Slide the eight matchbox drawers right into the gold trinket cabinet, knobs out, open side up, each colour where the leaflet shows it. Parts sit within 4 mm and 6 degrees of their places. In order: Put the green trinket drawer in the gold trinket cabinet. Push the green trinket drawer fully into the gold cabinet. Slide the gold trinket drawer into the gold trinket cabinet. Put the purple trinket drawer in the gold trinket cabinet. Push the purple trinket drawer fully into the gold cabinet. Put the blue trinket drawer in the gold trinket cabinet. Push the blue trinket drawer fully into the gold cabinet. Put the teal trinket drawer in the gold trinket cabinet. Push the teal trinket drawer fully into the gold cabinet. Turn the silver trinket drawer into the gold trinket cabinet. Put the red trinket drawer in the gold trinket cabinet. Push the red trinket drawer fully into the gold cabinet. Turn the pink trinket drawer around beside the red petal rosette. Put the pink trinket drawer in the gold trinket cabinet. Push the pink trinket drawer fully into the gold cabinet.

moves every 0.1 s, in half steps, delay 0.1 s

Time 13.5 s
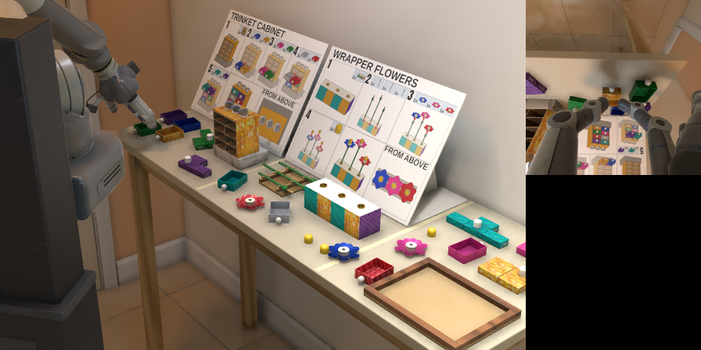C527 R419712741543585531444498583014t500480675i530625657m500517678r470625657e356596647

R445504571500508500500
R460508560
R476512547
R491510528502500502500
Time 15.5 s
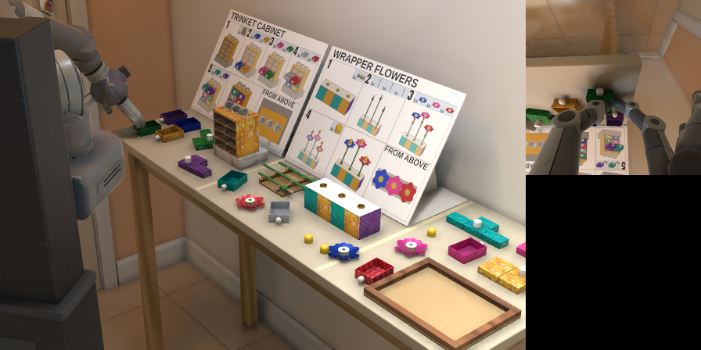C527 R413723759544585529448498585000t500487676i530625657m500509679r470625657e359616655

R498492498t500505498i500497503m500489495r500497503
R495474497t500512494i500495505m500479489r500495505
R501456484t500518491i500493506m500473484r500493506
R513442461500498500500i500492506m500475485r500492506
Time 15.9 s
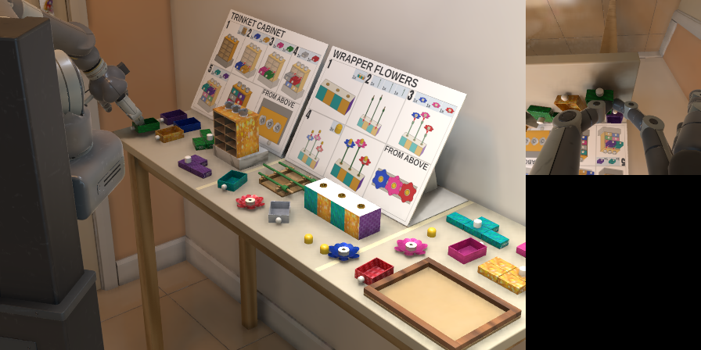C527 R413717757544585529448498585000t500488675i530620661m500507677r470620661e357612654

R530450440500494500500t500517492i500492506m500474486r500492506
R548468425500490500500i500492506r500492506e501414469
R562488414500488500500i500492505r500492505e518416476
R564496412500488500500i500492505r500492505
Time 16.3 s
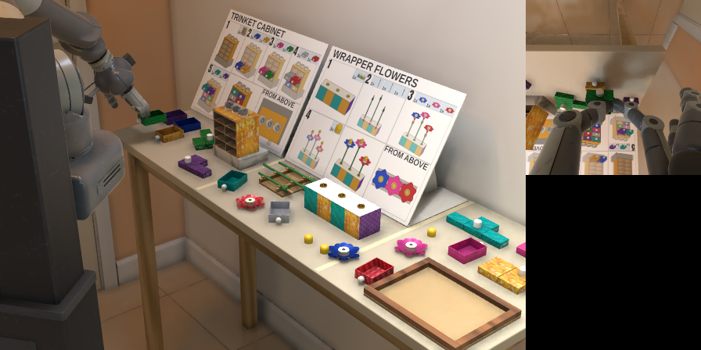C527 R422710742541585533441497581000t500488675i530610668m500506677r470610668e358593648

R564498412498490500500i500492505r500492505
R564500412498490500500i500492505r500492505
R564500414498490500500i500492504r500492504
R566498413498492500500
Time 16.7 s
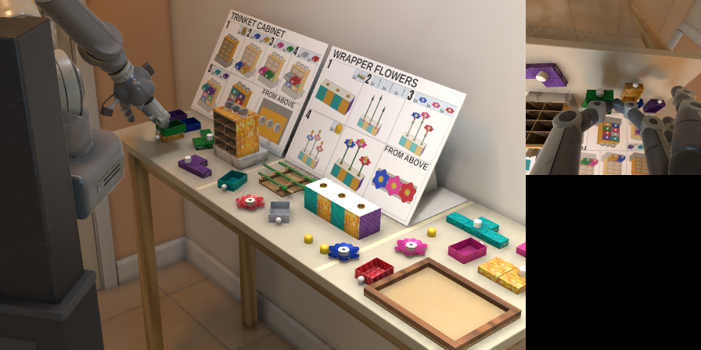C527 R436710723538585536435498576000t500488675i530600674m500506677r470600674e373576645

R566498413501490496500
R564500414508488488500i500496501r500496501
R562502416512490486500
R561504422512492486500
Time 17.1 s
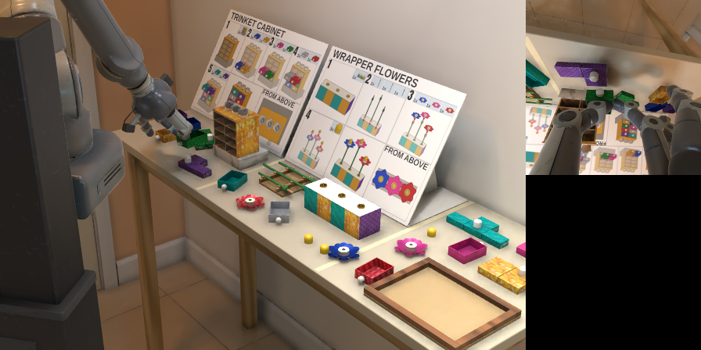C527 R451710704541580543429499570000t500488675i530595676m500506677r470595676e388566644

R556506439512494488500
R546508459512498488500e531514517
R529506479508500490500e515516516
Re503510508
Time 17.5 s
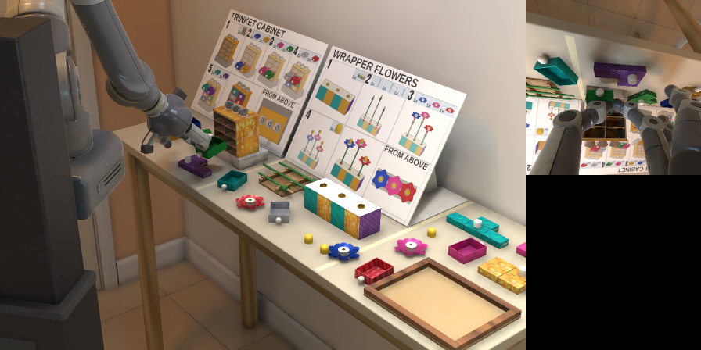C527 R461711694546573551427499568000t500488675i530594676m500506677r470594676e395568646

hold
hold
R509502505500500500500
R518502509
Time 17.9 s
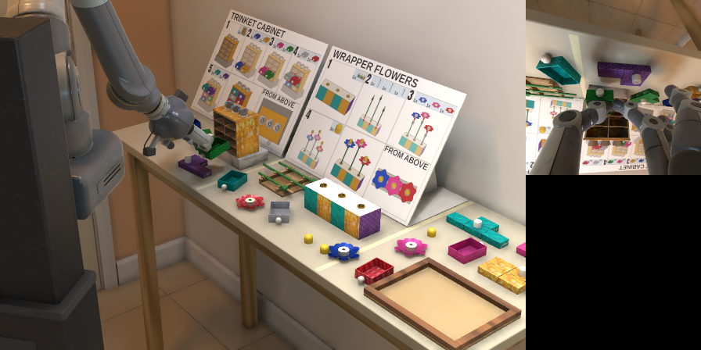C527 R462711695546572551427499568000t500488675i530594676m500506677r470594676e396569647

R520502511
R516500509
R509500505
R506502501
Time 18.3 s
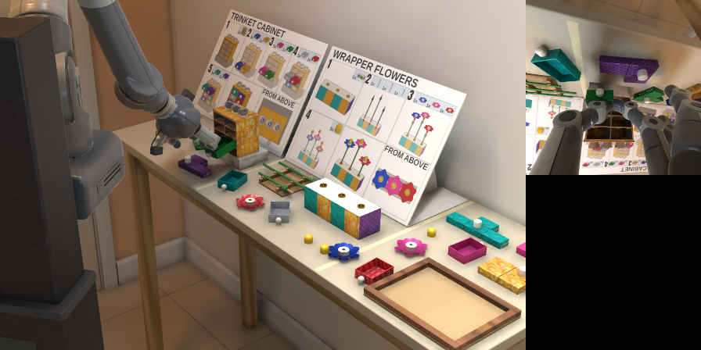C527 R465711697546573551427499568000t500488675i530594676m500507677r470594676e398569648

R506504501500500502500
R508502501497500505500
R508496509490508512500
R511490516485516517500
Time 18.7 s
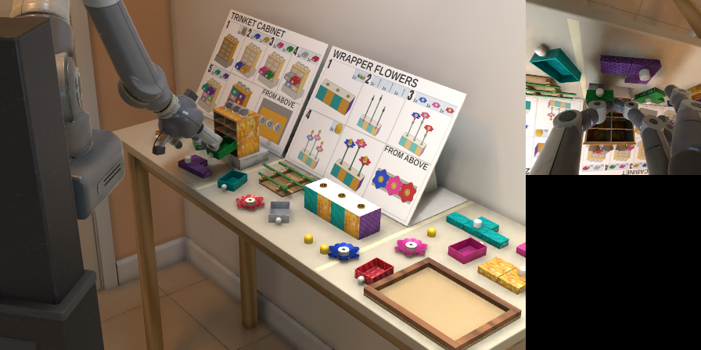C527 R466711697544576548428498570000t500488675i530594676m500507677r470594676e401568647

R514488520483518519500
R512490520485516517500
R511492514492510512500
R508496511497504505500
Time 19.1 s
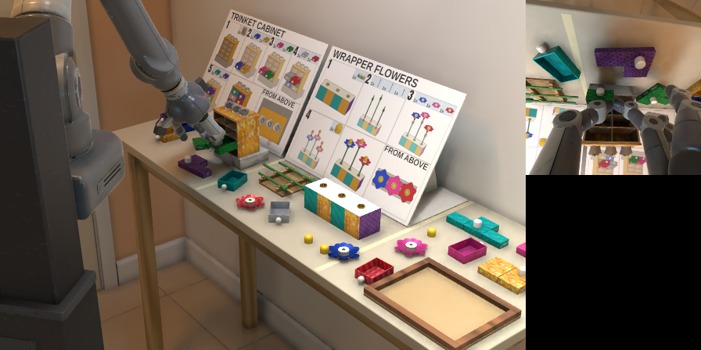C527 R468709701540585535437497577000t500488675i530594676m500507677r470594676e404565644

R507500507
R505500503
R502500502
hold
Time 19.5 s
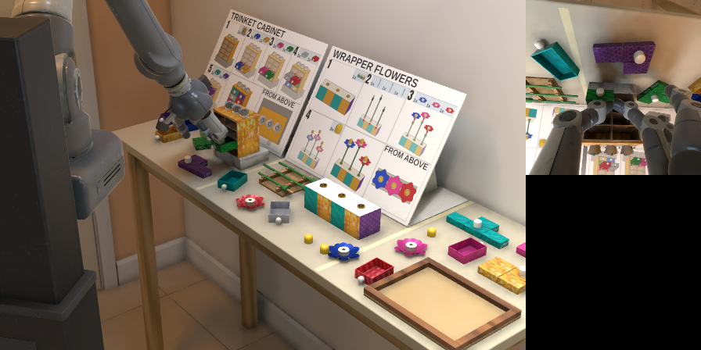C527 R469709702540585535437498577000t500488675i530594676m500507677r470594676e405565644

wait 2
Rt500509496m500487494
R502498500t500501500m500499500
Rt500498500m500501500
R500498500t500497500m500502500
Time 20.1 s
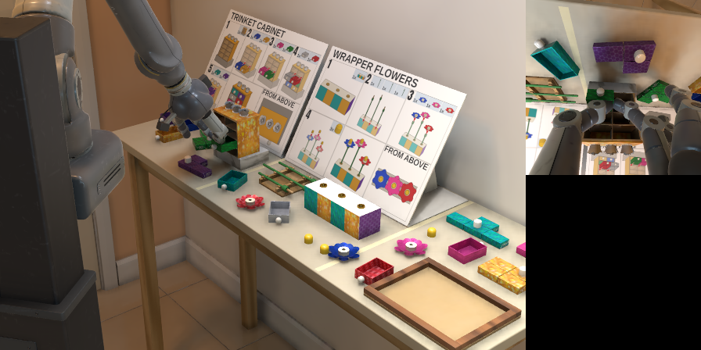C527 R469709702540585535437498577000t500486675i530594676m500509678r470594676e405565644

Rt500496499m500503499
R498496498t500494500i500509496m500508500r500509496
R497492494i500519490r500519490
R494490491t500497501i500518490r500518490
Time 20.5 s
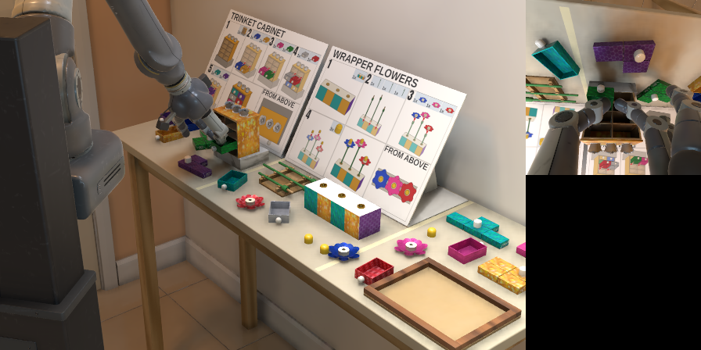C527 R469708701540585535437498577011t500481675i530607670m500516678r470607670e405564643

R490484490i500516490r500516490
R486478488500498500500i500512491m500501500r500512491
R479484483500496500500i500510492r500510492
R476496480500494498500
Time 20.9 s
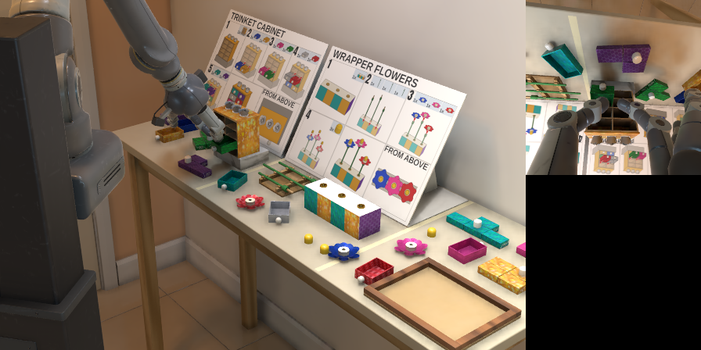C527 R466704698539585536435498576013t500480676i530621660m500517678r470621660e403560640

R474508478498494498500i500504497r500504497
R474516478498494498500
R479524483500494498500
R486528488500494498500
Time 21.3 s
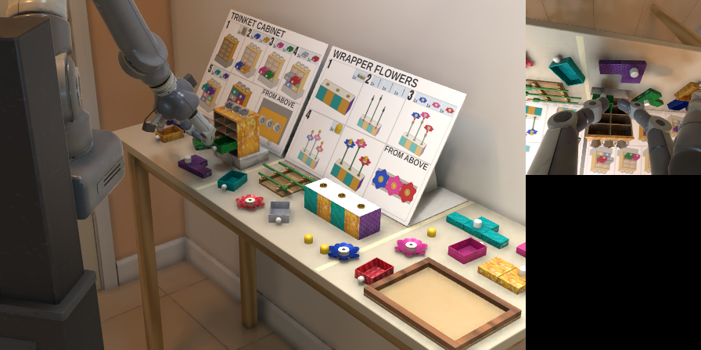C527 R460707694538585537432499573013t500480676i530625657m500517678r470625657e400561640

R497526496500494500500
R507518503
R516508511500498500500
R524500520
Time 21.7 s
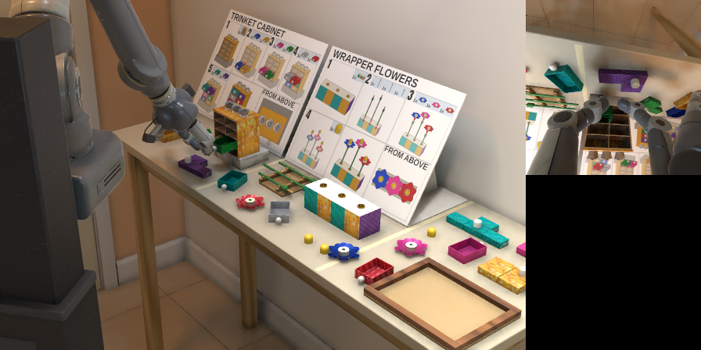C527 R461711695538585538430500571013t500480676i530625657m500517678r470625657e402563643

R528498521
R532498523
R526498520
R519498515
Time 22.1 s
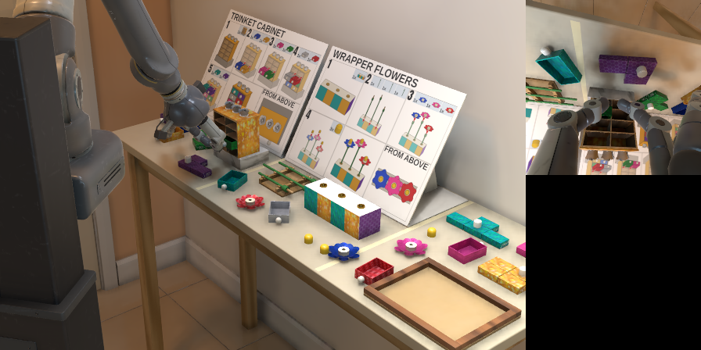C527 R467711699538585538430500571013t500480676i530625657m500517678r470625657e407565644

R514498510
R511500506
hold
hold
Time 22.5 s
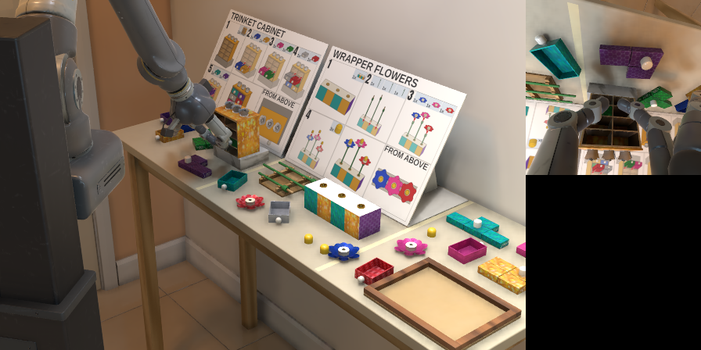C527 R470711701538585538430500571013t500481676i530625657m500517678r470625657e409565645

R500498502500500500500
hold
hold
R485494497
R465488496
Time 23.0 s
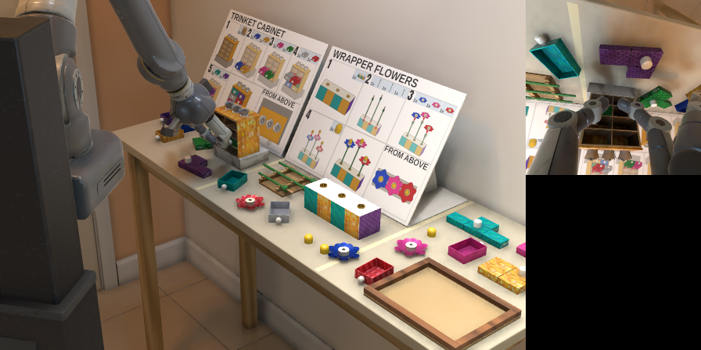C527 R468711701538585538430500571013t500481676i530625657m500517678r470625657e408564644

R444488516500504500500
R428494543500506500500
R424502566498508500500
R426506576498510502500
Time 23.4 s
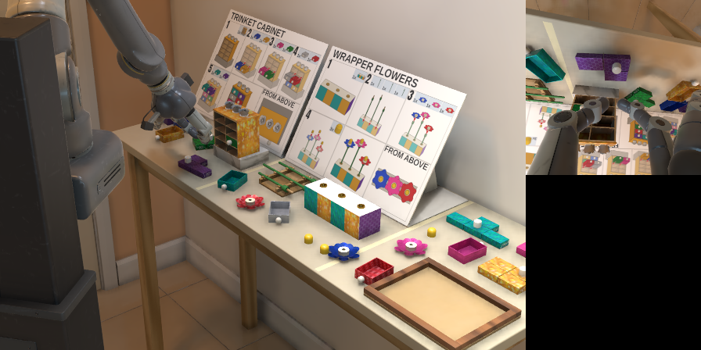C527 R452709711539585535433499574013t500481676i530625657m500517678r470625657e391567645

R427508582500510502500
R429508582500510500500
R429508582500510500500
R431508583500510502500
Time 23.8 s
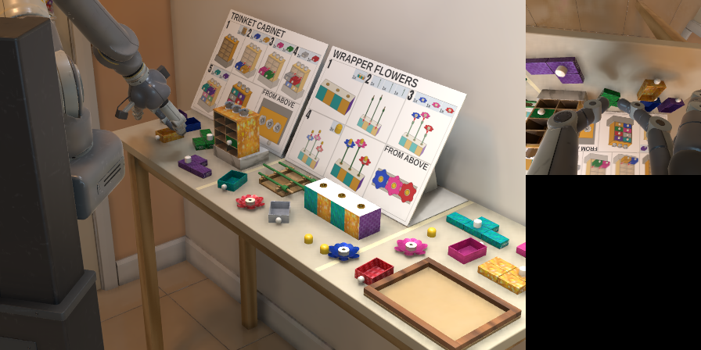C527 R436711729540586532440499580013t500481676i530625657m500517678r470625657e373580648

R437510580500508502500
R444512575500506500500e456568514
R462514560502504500500e472558513
R479514540
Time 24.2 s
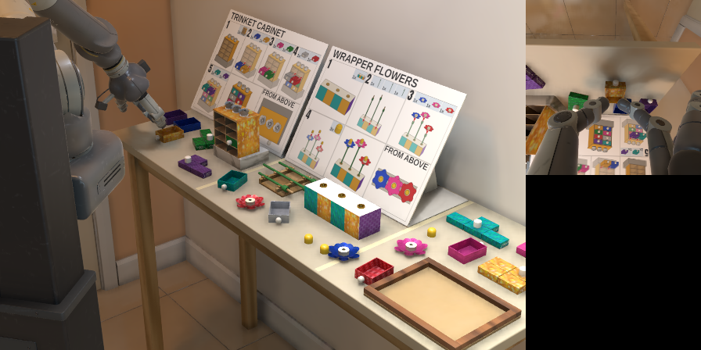C527 R426714742542586530443499582013t500481676i530625657m500517678r470625657e363594651

R494508521
hold
hold
hold
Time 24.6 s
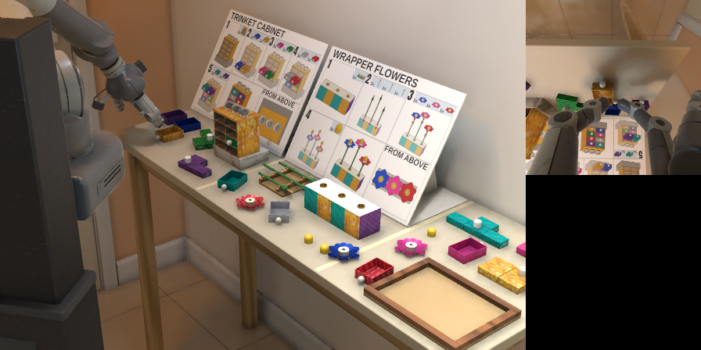C527 R425715745541586531443498582013t500481676i530625657m500517678r470625657e363596652

R509516505500498500500
R516532511500496500500
R516536511
R512526508t500504500m500496500
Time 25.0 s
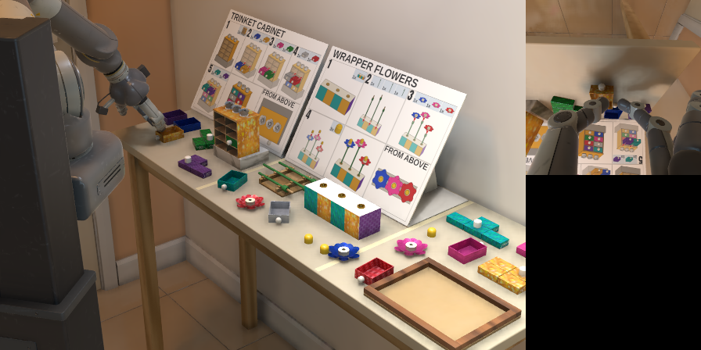C527 R428720747541586531442498581013t500481676i530625657m500517678r470625657e366600655

R507518505t500505500
R507512503t500505500m500495500
R502506502t500505500m500495500
Rt500505500m500495500
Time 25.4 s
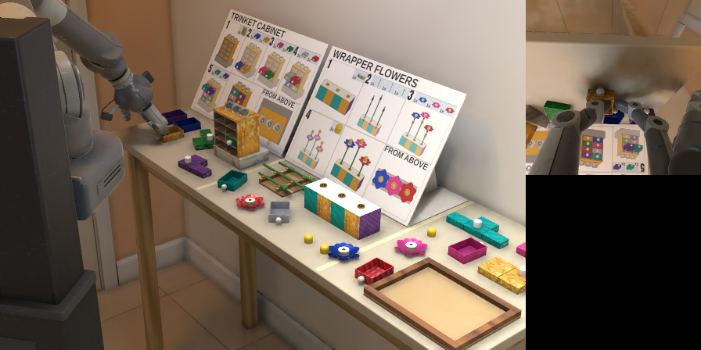C527 R429723748541586531442498581003t500486676i530625657m500512678r470625657e367602656

Rt500505500m500495500
Rt500503499m500496498
Rt500507497i500497503m500489495r500497503
R502500498t500511494i500493506m500481490r500493506
R504494487i500491508m500483492r500491508
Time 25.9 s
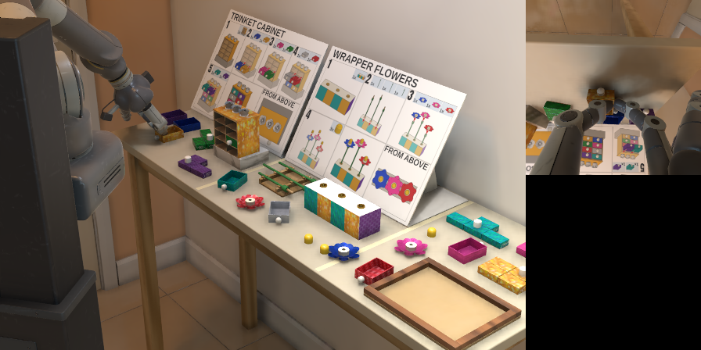C527 R429723748541586531442498581000t500489676i530623658m500509678r470623658e367602656

R505488471500498500500t500506497i500492506m500489495r500492506
R512478451i500492506r500492506
R521472433500498500500i500493505r500493505
R531470423500494500500
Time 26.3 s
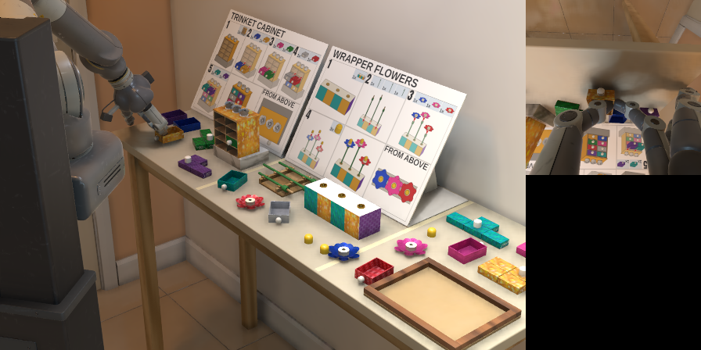C527 R431719740540586532441498580000t500489675i530609669m500509677r470609669e368592653

R538472418500490500500
R544474417498490500500t500509496m500486493
R547474419498490500500t500510495m500483492
R547476419498488500500t500512494m500481490
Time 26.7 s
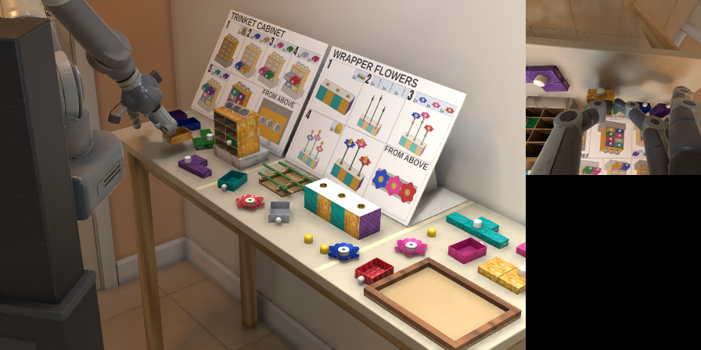C527 R441713720538586535434498575000t500489675i530606672m500508677r470606672e379575647

R548482418500486500500t500514494m500478489r500502499
R551492420505488493500t500515493i500502499m500476487
R553504422510492488500t500516492m500474486e540484495
R551522434512494486500e535508516
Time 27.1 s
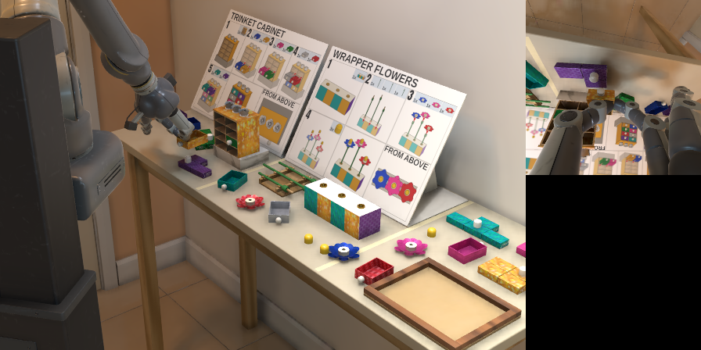C527 R452711702538582542427498569000t500490675i530607671m500508677r470607671e392566643

R552532448514494485500t500514493m500477488e530532533
R543532466512496488500t500509496m500485493
R527522479510498490500t500511495m500483491
R512510490507500493500t500509496m500484493
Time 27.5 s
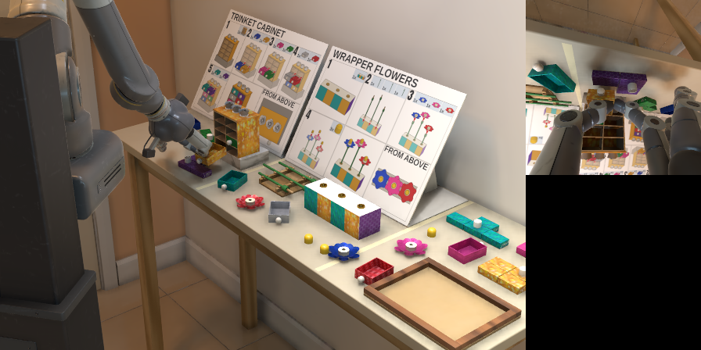C527 R461716694544574551425499566000t500489675i530608670m500508677r470608670e397573650

R506504497t500506497i500499500m500489495r500499500
hold
Ri500499501r500499501
Ri500495503r500495503
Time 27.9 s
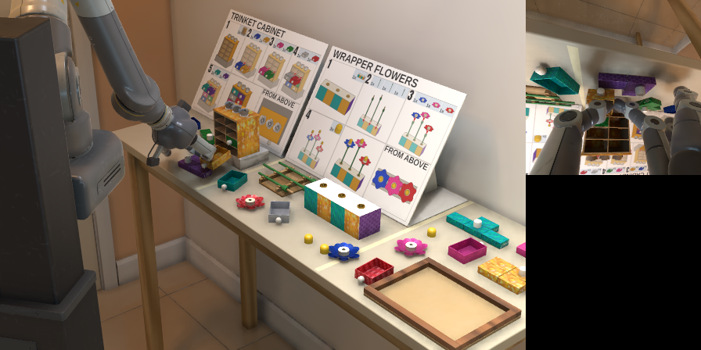C527 R462717694545573551425499567000t500489675i530607671m500508677r470607671e396574651

R509500505i500495502r500495502
R516502507i500499500r500499500
R518502509i500498501r500498501
R514500510i500495502r500495502
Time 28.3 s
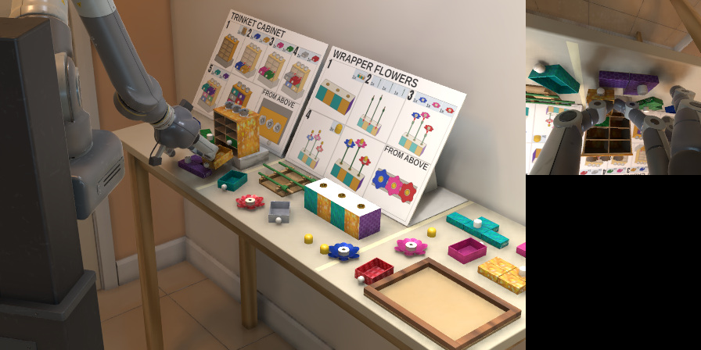C527 R464717695545573551425499567000t500489675i530603673m500508677r470603673e398575652

R509500506
R507502503
R506502499498500502500i500497501r500497501
R506502499497502505500
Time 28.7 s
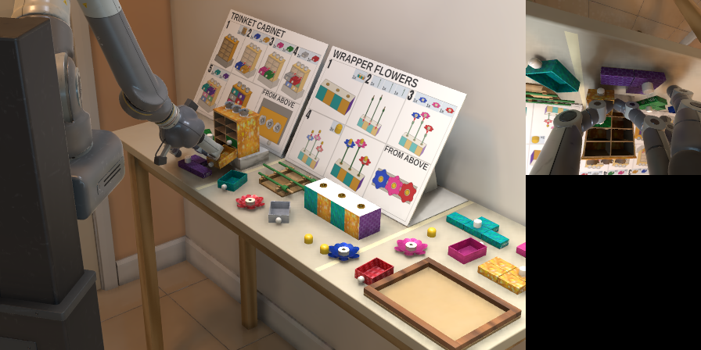C527 R466718696544574551425499567000t500489675i530596675m500508677r470596675e400575652

R507496507490508510500
R509490517485514517500t500507497m500487494
R512488520483518519500t500509496m500485493
R514488520485518517500t500511495m500482491
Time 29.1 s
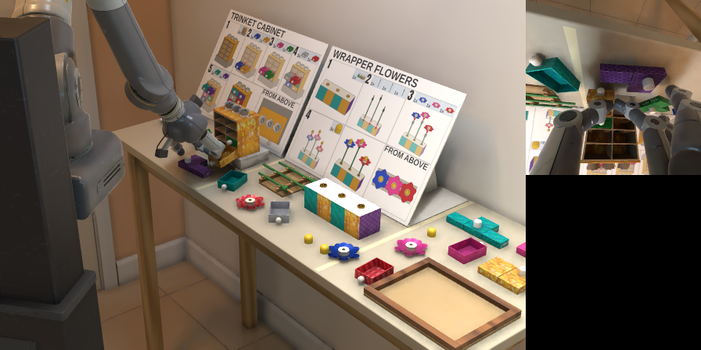C527 R468716699541582540432498573000t500489675i530595676m500509677r470595676e404570649

R511492514492510512500t500513494m500479489
R508496509497504505500t500515493m500477488
R507498505t500510496i500498501m500484493r500499501
R505500503t500506498m500489496r500498501
